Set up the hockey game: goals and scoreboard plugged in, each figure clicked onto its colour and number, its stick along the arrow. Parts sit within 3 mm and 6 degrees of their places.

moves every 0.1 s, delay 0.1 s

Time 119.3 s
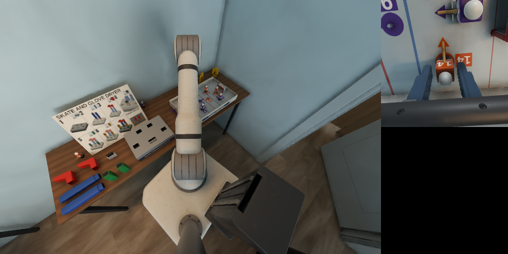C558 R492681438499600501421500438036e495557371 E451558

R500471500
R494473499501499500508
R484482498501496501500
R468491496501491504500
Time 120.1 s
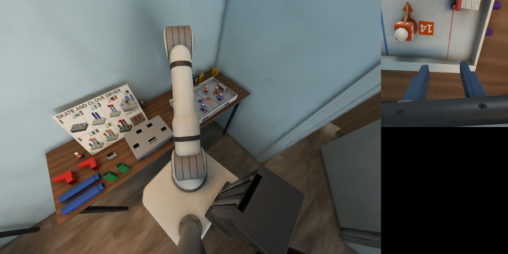C558 R463670434481598501445490417044e486549366 E451558

R432498491505477516500
R432498491506478516500
R432499491507478516500
R432499492509479516500
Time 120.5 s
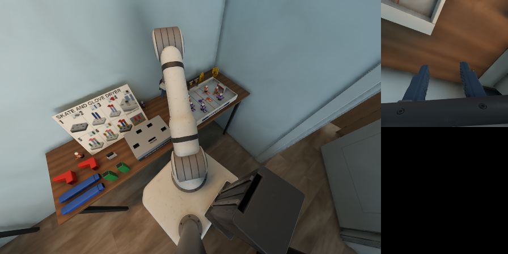C558 R438669430463593500473489404044e477551365 E451558

R433498492510480515500
R439499492509483513500
R449501493507486509500
R464507495505491505500
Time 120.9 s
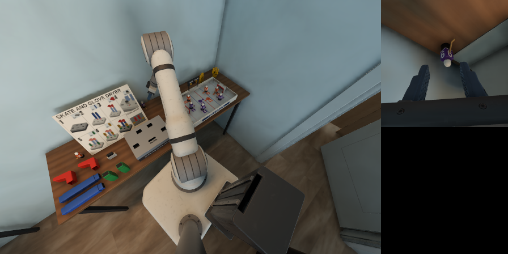C558 R411670427447585499501500400044e468554365 E451558

R480515498502496503500
R492520499500498501500
R499520500
R500514500
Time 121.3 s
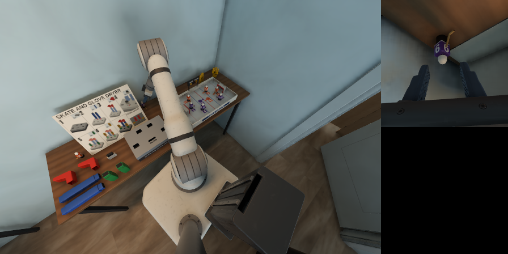C558 R408677426446584498504500400044e464560367 E451558

hold
hold
hold
R497505501500501500500
R492511503
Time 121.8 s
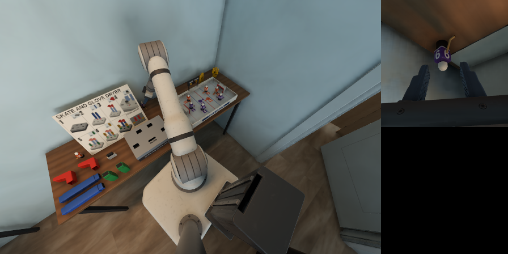C558 R408678426446584498503500400044e464562368 E451558

R487519504500501500500
R484523504500502500500
R485522501
R488518500
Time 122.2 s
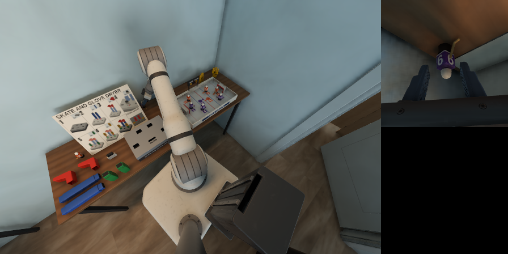C558 R402686428446584499501500400044e459570370 E451558

R491513500
R494509500
R497505500
R499501500
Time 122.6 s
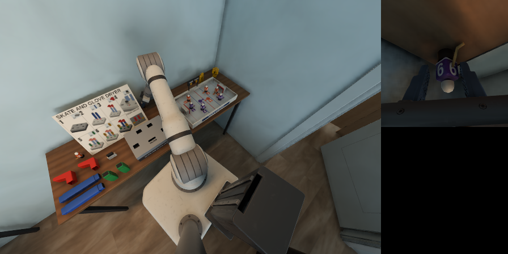C558 R399692427446584499501500400044e457574371 E451558

hold
R500499500500500501460
R500500500500500500460
R501500500500500500460
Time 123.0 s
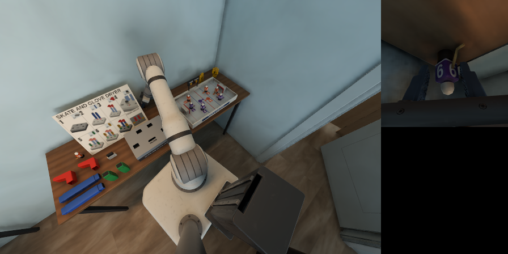C558 R398692428445584499501500400044e457574371 E451558

R500499500500500500460
hold
hold
hold
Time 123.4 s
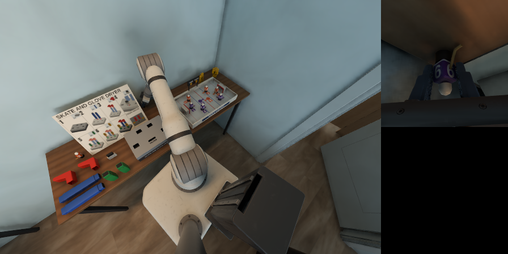C558 R398692428446584499501500400032e457574371 E451558

hold
R500491500
R500480500
R502465499
R504456498501499500500
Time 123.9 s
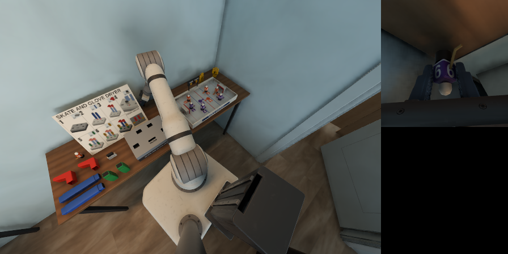C558 R399684428446584500501500400032e458568369 E451558

R510457498502497500500
R518466496502495500500
R531481494501491499500
R544492491500487498500
